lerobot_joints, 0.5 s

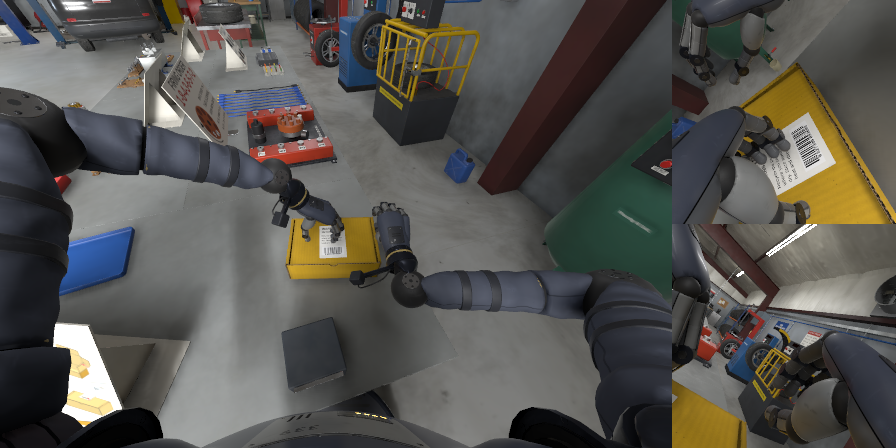R joints 55 45 -96 124 -39 -79 101, 538 -112 955, 79 7 -61, 61 5 79, 17, tips 15 31 125, 21 63 125, 4 63 126, -12 63 121, -28 66 110. L joints 108 24 -131 95 -47 30 134, 506 42 916, 0 9 -100, -8 99 9, 55, tips 15 -12 125, 21 -81 126, 4 -82 126, -13 -82 122, -27 -84 109. Torso joints 701. Base. Head 0 49. Camera 128 1 1410, 66 0 -76, 0 -100 0
{"right_j1.pos": 55.3, "right_j2.pos": 45.2, "right_j3.pos": -95.9, "right_j4.pos": 123.6, "right_j5.pos": -39.4, "right_j6.pos": -78.5, "right_j7.pos": 100.6, "right_grip.pos": 18, "right_thumb_x.pos": 15.0, "right_thumb_y.pos": 30.8, "right_thumb_z.pos": 124.9, "right_index_x.pos": 20.7, "right_index_y.pos": 63.2, "right_index_z.pos": 124.9, "right_middle_x.pos": 3.9, "right_middle_y.pos": 63.1, "right_middle_z.pos": 125.5, "right_ring_x.pos": -12.1, "right_ring_y.pos": 63.3, "right_ring_z.pos": 121.2, "right_little_x.pos": -27.6, "right_little_y.pos": 65.6, "right_little_z.pos": 109.6, "left_j1.pos": 108.3, "left_j2.pos": 24.4, "left_j3.pos": -130.9, "left_j4.pos": 95.3, "left_j5.pos": -46.6, "left_j6.pos": 30.0, "left_j7.pos": 134.0, "left_grip.pos": 57, "left_thumb_x.pos": 14.9, "left_thumb_y.pos": -12.1, "left_thumb_z.pos": 124.6, "left_index_x.pos": 20.8, "left_index_y.pos": -81.2, "left_index_z.pos": 125.7, "left_middle_x.pos": 4.0, "left_middle_y.pos": -82.2, "left_middle_z.pos": 125.8, "left_ring_x.pos": -12.6, "left_ring_y.pos": -81.6, "left_ring_z.pos": 121.8, "left_little_x.pos": -27.1, "left_little_y.pos": -83.8, "left_little_z.pos": 109.1, "t1.pos": 701.5, "forward.pos": 0.0, "left.pos": 0.0, "turn_left.pos": 0.0, "pan.pos": 0.0, "tilt.pos": 49.0}

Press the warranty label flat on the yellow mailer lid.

{"right_j1.pos": 57.2, "right_j2.pos": 61.7, "right_j3.pos": -95.1, "right_j4.pos": 116.8, "right_j5.pos": -53.6, "right_j6.pos": -55.6, "right_j7.pos": 120.6, "right_grip.pos": 18, "right_thumb_x.pos": 14.9, "right_thumb_y.pos": 30.9, "right_thumb_z.pos": 124.9, "right_index_x.pos": 20.7, "right_index_y.pos": 63.3, "right_index_z.pos": 124.8, "right_middle_x.pos": 3.8, "right_middle_y.pos": 63.0, "right_middle_z.pos": 125.5, "right_ring_x.pos": -12.1, "right_ring_y.pos": 63.5, "right_ring_z.pos": 121.2, "right_little_x.pos": -27.5, "right_little_y.pos": 65.7, "right_little_z.pos": 109.6, "left_j1.pos": 106.1, "left_j2.pos": 23.7, "left_j3.pos": -132.8, "left_j4.pos": 96.3, "left_j5.pos": -48.0, "left_j6.pos": 26.4, "left_j7.pos": 134.3, "left_grip.pos": 57, "left_thumb_x.pos": 15.0, "left_thumb_y.pos": -12.0, "left_thumb_z.pos": 124.6, "left_index_x.pos": 20.7, "left_index_y.pos": -81.1, "left_index_z.pos": 125.7, "left_middle_x.pos": 4.1, "left_middle_y.pos": -81.6, "left_middle_z.pos": 125.7, "left_ring_x.pos": -12.6, "left_ring_y.pos": -81.7, "left_ring_z.pos": 121.8, "left_little_x.pos": -27.1, "left_little_y.pos": -83.9, "left_little_z.pos": 109.1, "t1.pos": 701.7, "forward.pos": 0.0, "left.pos": 0.0, "turn_left.pos": 0.0, "pan.pos": 0.1, "tilt.pos": 49.0}
